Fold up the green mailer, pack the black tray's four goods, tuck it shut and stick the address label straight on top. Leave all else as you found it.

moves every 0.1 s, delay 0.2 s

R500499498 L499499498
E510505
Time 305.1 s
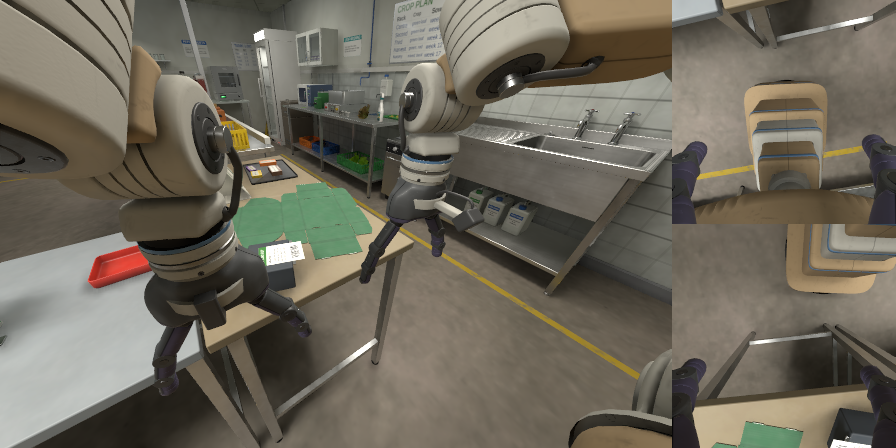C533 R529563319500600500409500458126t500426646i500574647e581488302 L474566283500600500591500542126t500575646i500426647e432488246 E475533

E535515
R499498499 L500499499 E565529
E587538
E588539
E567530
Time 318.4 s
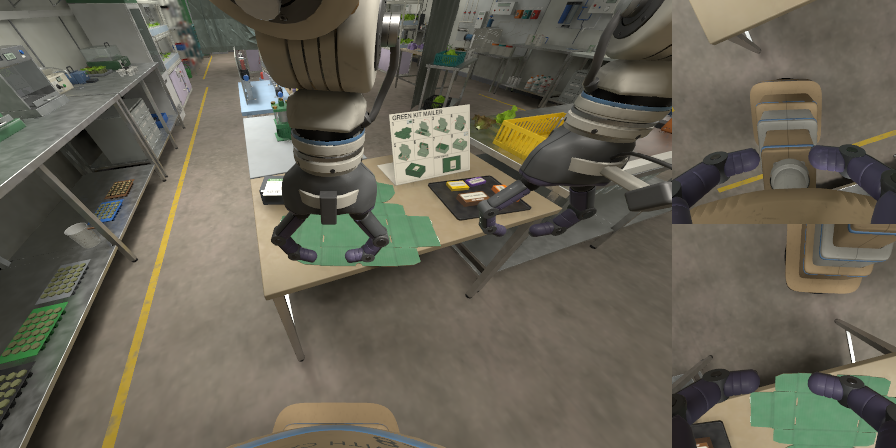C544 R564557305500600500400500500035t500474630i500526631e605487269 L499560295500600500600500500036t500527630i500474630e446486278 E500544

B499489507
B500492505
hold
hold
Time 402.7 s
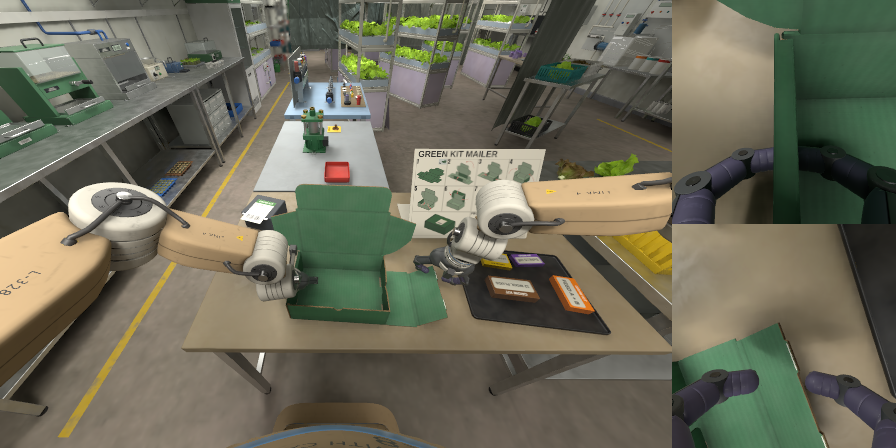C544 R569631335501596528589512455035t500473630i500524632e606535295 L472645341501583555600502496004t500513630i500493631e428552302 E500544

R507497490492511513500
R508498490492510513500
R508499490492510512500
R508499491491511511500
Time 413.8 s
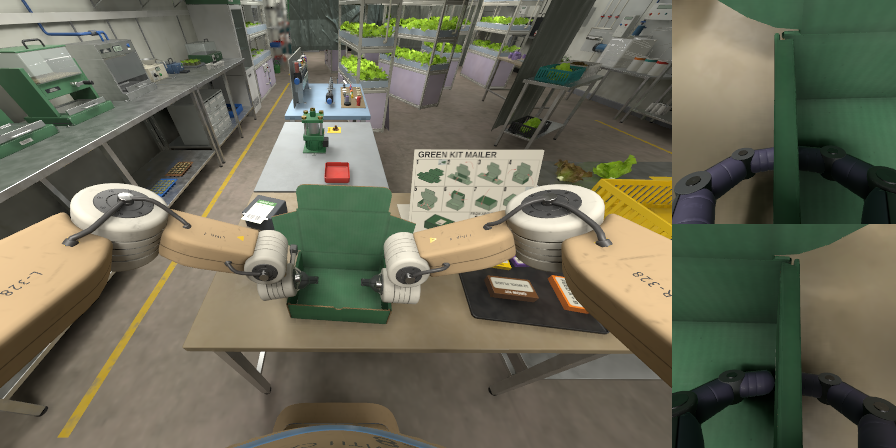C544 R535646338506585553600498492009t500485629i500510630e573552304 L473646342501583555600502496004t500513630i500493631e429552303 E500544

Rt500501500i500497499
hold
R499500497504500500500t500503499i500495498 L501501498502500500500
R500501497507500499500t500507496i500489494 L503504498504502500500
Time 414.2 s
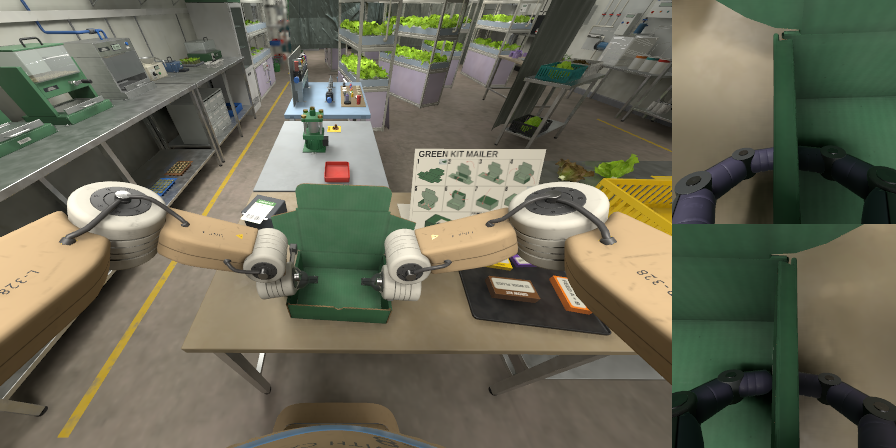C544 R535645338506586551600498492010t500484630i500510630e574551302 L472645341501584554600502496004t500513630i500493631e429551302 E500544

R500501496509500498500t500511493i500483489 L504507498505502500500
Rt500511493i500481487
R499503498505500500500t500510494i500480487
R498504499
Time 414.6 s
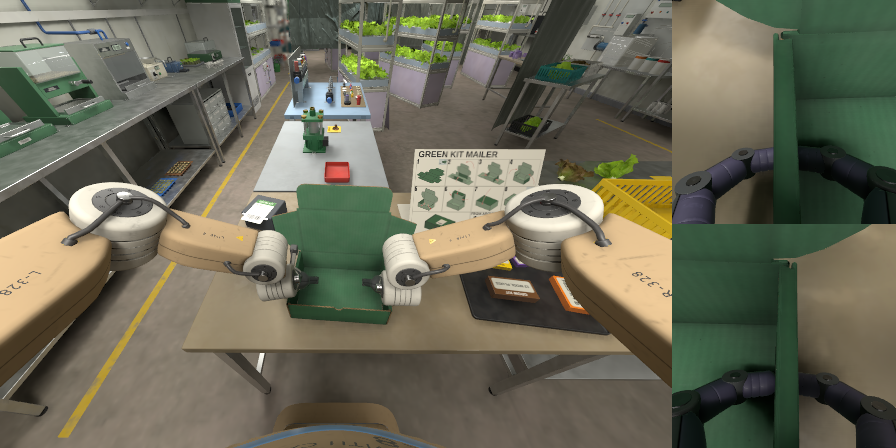C544 R536645338507583555600497491005t500488628i500509630e573552303 L473645342501583556600502495004t500513630i500493631e429552302 E500544

hold
hold
R499508499t500509495i500482489
R499512499t500507496i500485491
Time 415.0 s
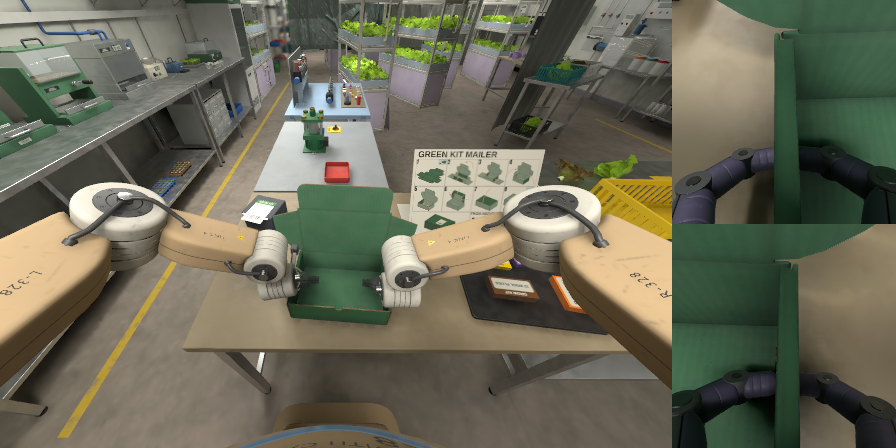C544 R536645338508583555600497491004t500488628i500509630e573553303 L473645342501583555600502495004t500513630i500493631e429552302 E500544

R499514499t500505498i500487493
R499516499t500504498i500488494
Ri500489495
R499515499t500503499i500490496
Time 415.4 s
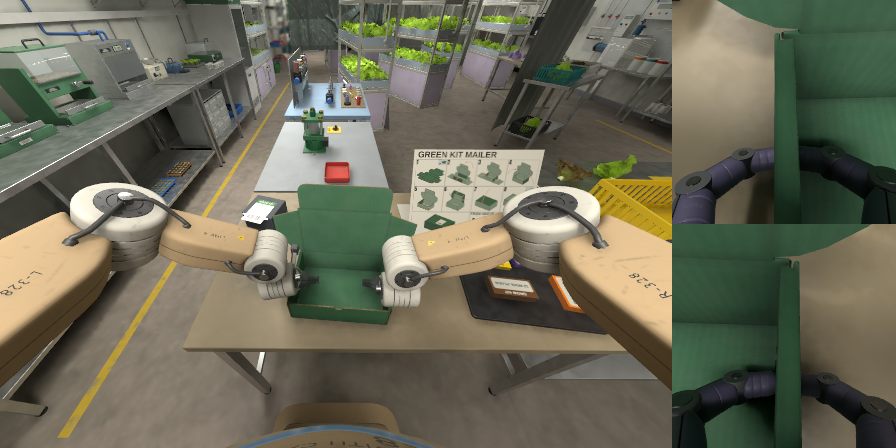C544 R536646338508583555600497491004t500488628i500509630e573553303 L473646343501583555600502495004t500513630i500493631e429552303 E500544

Rt500502499
Ri500491497
hold
R499514499
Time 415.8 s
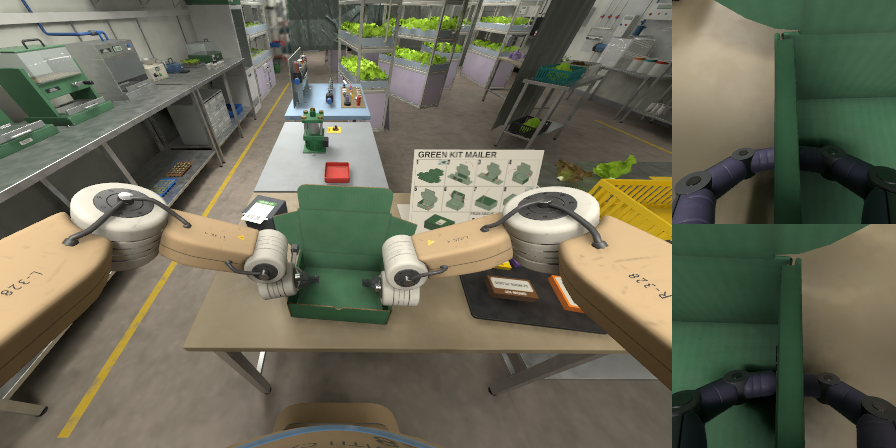C544 R536646338508584554600497491005t500488628i500509630e573553304 L473646343501583555600502495004t500513630i500493631e429552303 E500544

Ri500492497
R499513499t500501500i500494498 L502506498504501499500t500491494i500516489
R498506499507498501500i500497499 L502503499t500497498i500506497
R498500499507497502500t500499500i500501500 L503500499504501498500t500501500i500499500
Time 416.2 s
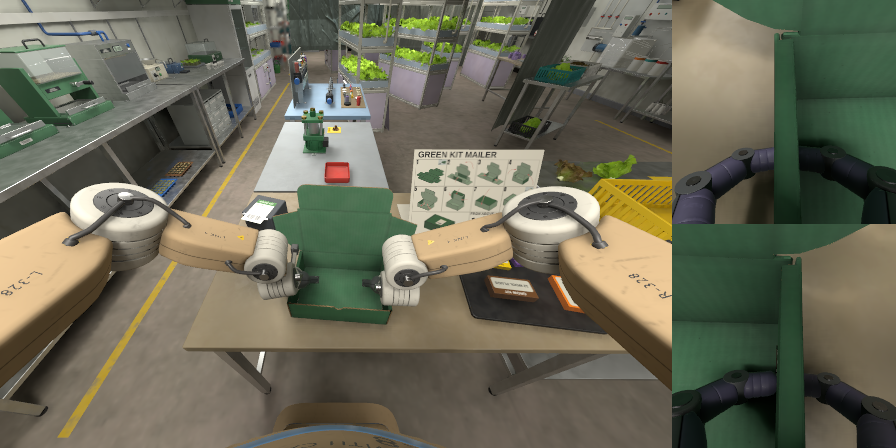C544 R535646338507584554600497491005t500488628i500510630e573553304 L473646343501583555600502495004t500513630i500493631e429552303 E500544

R498498499507498502500t500497500i500502500 L503499499t500504500i500497500
R499498499t500494500i500504500 L502499499t500506501i500496500
R499498498t500489500i500511499 L501498498t500514501i500485499
R499496497t500492501i500512499 L501497497t500508501i500483498
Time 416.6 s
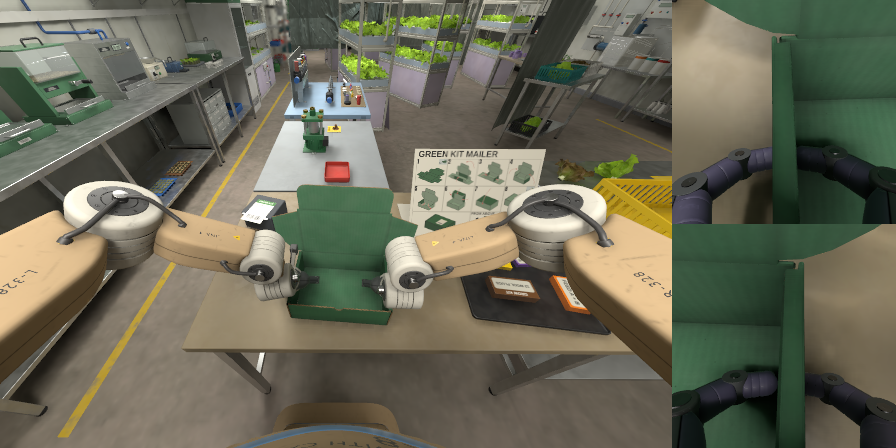C544 R535645337505582557600499493010t500486629i500513631e574552302 L474645342504583556600500494009t500516630i500490632e428551302 E500544

R499487496500499500500i500509500 L500487496500500500500t500503500i500489499
R499475494497500501500i500503500 L500475494497500501500i500497499
R500463492494500501500 L499463493494500501500i500501500
R502457490491500501500 L497458491491500501500i500502500
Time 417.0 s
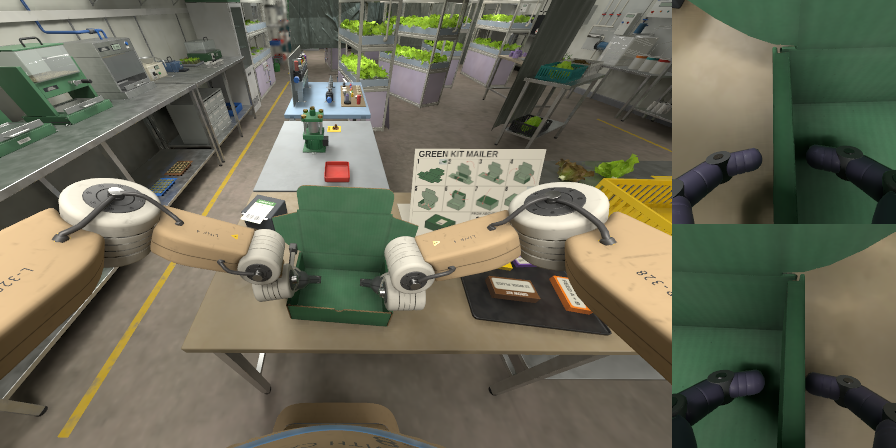C544 R535642336504582557600499493030t500477629i500524630e574551302 L474641341504583556600500493032t500524631i500476630e427550302 E500544

R510456487489499502500e521458500 L488457488488500500500
R519461483488499503500e531458495 L478461485487501498500
R527469480487499504500e542468490 L470469484487502497500
R528476480488499505500e549478485 L469477485487502497500
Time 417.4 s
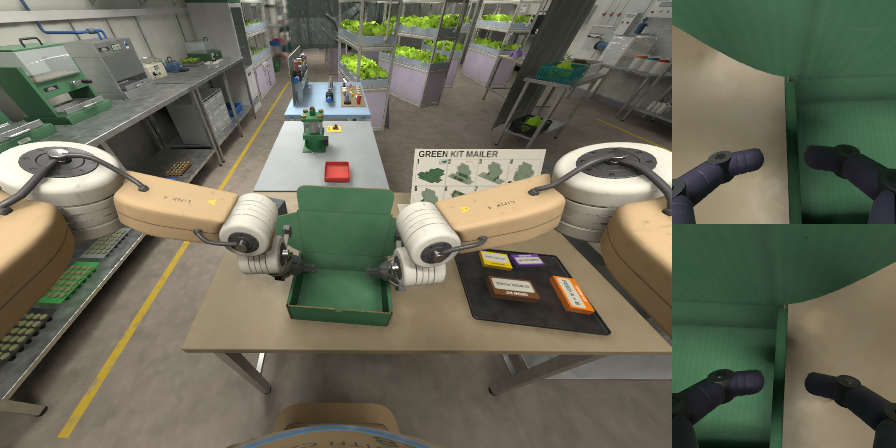C544 R537626332501589546600502494030t500477630i500523630e579538303 L471626336504589545600499493029t500523630i500477630e423538302 E500544

R527482483489498505500 L471483487488501497500
R523485486491498504500 L476484490490501497500
R514491491 L485490493
R505496496498500501500 L494496496
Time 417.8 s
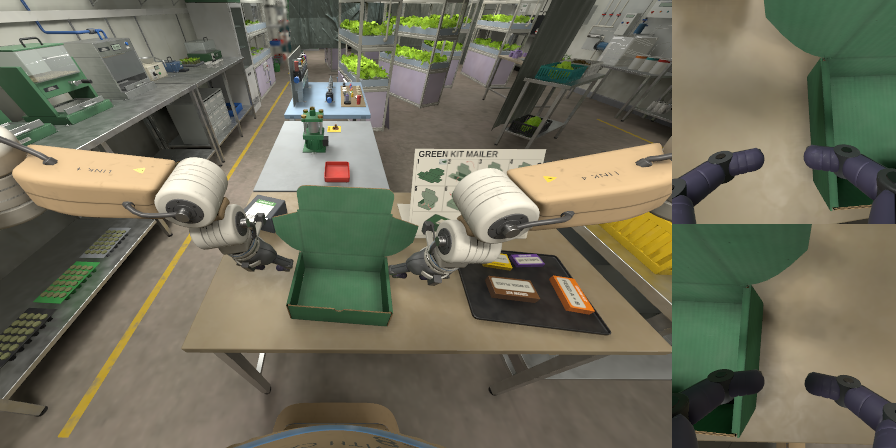C544 R548617325495595532600507496030t500477630i500523630e597528298 L459617331510595530599493491029t500523630i500478630e407530298 E500544

hold
hold
hold
R500499498
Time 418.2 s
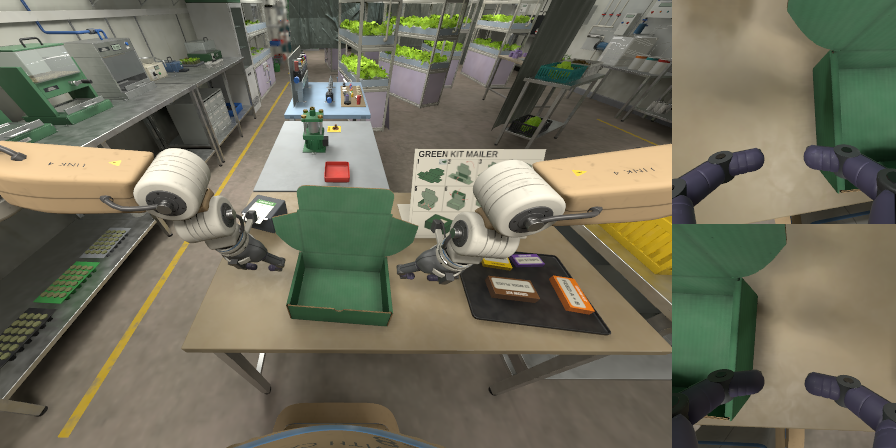C544 R550616323493595529600509496030t500477630i500523630e603526295 L456615330511596527599491491029t500523630i500478630e402528296 E500544

Lt500502502i500498503
Lt500512509i500487511
Lt500530516i500469517
Lt500542514i500460514
Lt500535507i500465506
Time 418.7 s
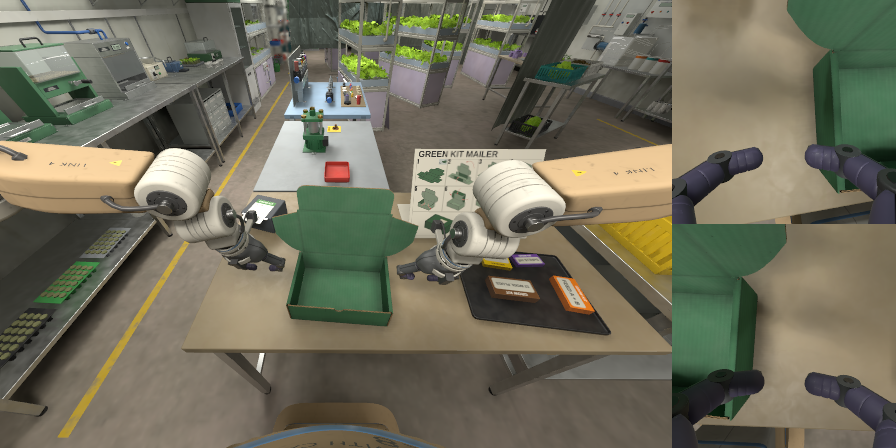C544 R550616323493595529600509496030t500477630i500523630e603526295 L456616330511596527599491491035t500526633i500474634e402528296 E500544

Lt500521500i500477500
Lt500511498i500487498
hold
hold
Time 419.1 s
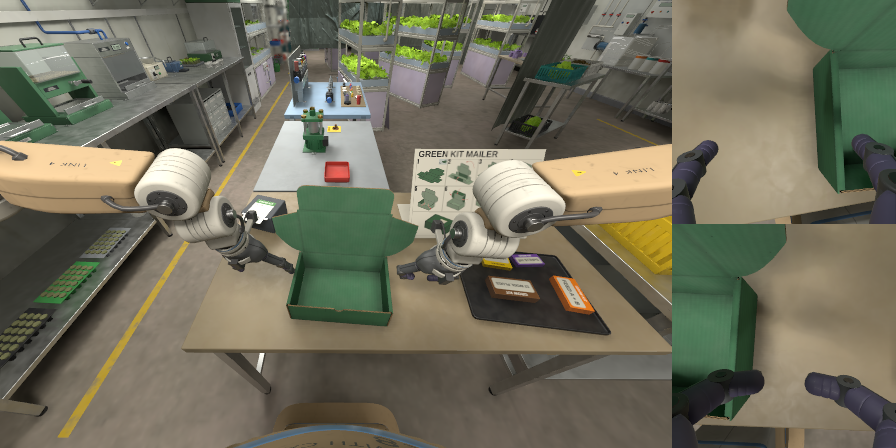C544 R550616323493595529600509496030t500477630i500523630e603526295 L456616330511596527599491491119t500568647i500432648e402528296 E500544

Li500499500
Rt500498503i500501503
Rt500488511i500512511
Rt500469517i500531517
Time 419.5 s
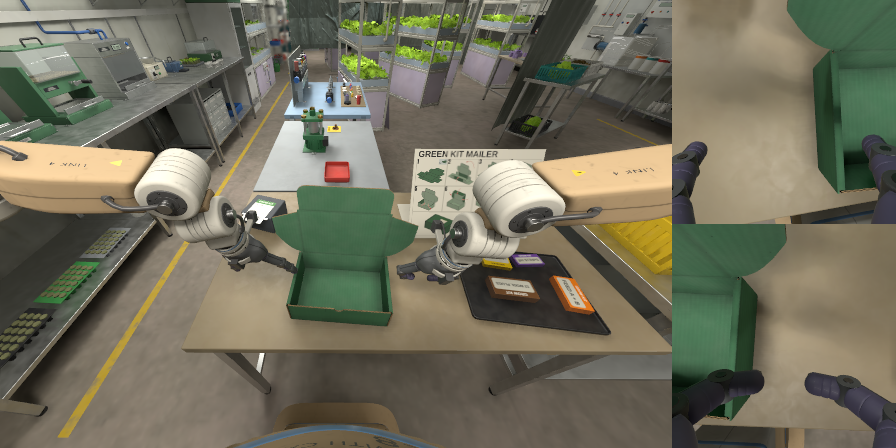C544 R550616323493595529600509496030t500477630i500523630e603526295 L456616330511596527599491491126t500574646i500426646e402528296 E500544

Rt500458514i500539514
Rt500466507i500535507
Rt500479500i500522500
Rt500489498i500513498
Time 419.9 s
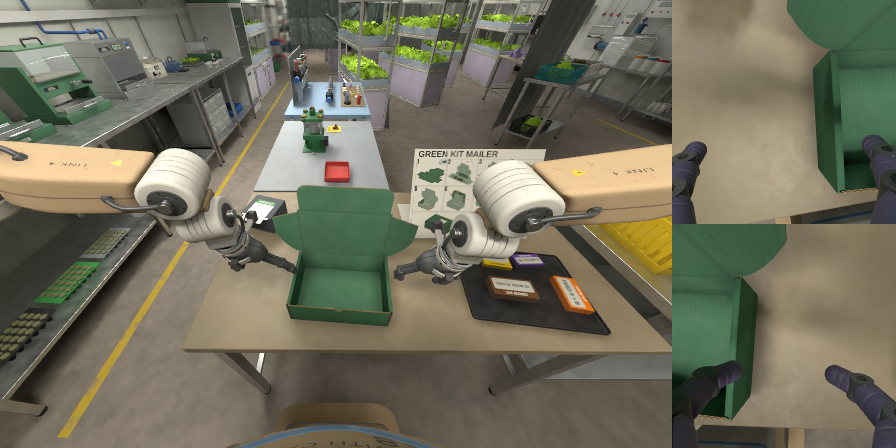C544 R550616323493595529600509496084t500449647i500549647e603526295 L456616330511596527599491491126t500574646i500426647e402528296 E500544

Ri500506499
hold
hold
R511499500499508500500t500512500i500488500
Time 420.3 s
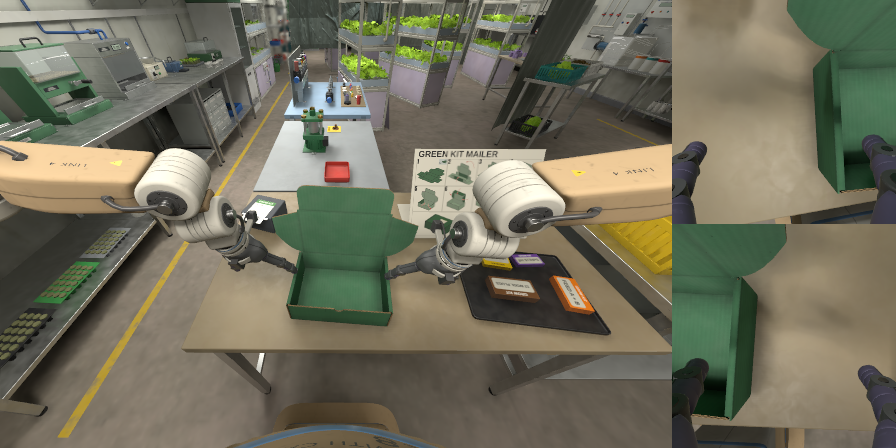C544 R550616323493595529600509496126t500427646i500573647e603526295 L456616330511596527599491491126t500574646i500426647e402528296 E500544

R523500502499515499500t500513500
R530501503499519499500t500512500i500489500
R530501503500519499500t500507499i500490499
R531501503499520499500t500506500i500489500
